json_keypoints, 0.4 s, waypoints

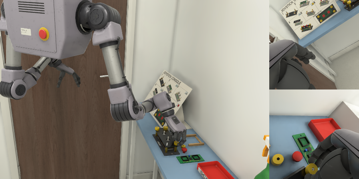R 286 -507 865, 0 0 -100, -36 -93 0, 20, tips 15 29 124, 22 64 126, 5 66 125, -11 40 66, -27 38 59. L 320 189 1019, 0 0 -100, -70 72 0, 96, tips 15 12 123, 26 -105 124, 5 -106 125, -16 -106 122, -40 -102 103. Base. Camera -721 -684 1484, 87 37 -34, 41 -91 6
{"right": {"points": [286.6, -506.7, 984.7, 293.5, -488.1, 864.7, 278.8, -525.7, 864.8], "thumb": [14.7, 29.5, 124.2], "index": [21.9, 63.9, 125.8], "middle": [5.0, 65.7, 125.0], "ring": [-11.3, 40.1, 65.9], "little": [-27.1, 37.9, 59.2]}, "left": {"points": [320.3, 189.8, 1138.6, 279.9, 230.9, 1018.4, 360.7, 147.7, 1018.8], "thumb": [15.0, 12.0, 123.1], "index": [25.9, -105.4, 124.4], "middle": [5.0, -106.2, 125.3], "ring": [-16.1, -106.4, 121.7], "little": [-39.7, -102.0, 103.2]}, "base": [0.0, 0.0, 0.000]}

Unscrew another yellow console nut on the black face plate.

{"right": {"points": [285.1, -506.6, 984.3, 280.5, -495.9, 864.3, 290.0, -516.4, 864.3], "thumb": [16.6, 45.5, 118.8], "index": [20.9, 54.7, 122.4], "middle": [5.0, 56.7, 123.0], "ring": [-11.3, 40.1, 61.8], "little": [-27.1, 37.9, 56.2]}, "left": {"points": [320.2, 189.7, 1138.6, 278.9, 230.6, 1018.6, 360.8, 148.5, 1018.5]}, "base": [0.0, -0.1, 0.000]}
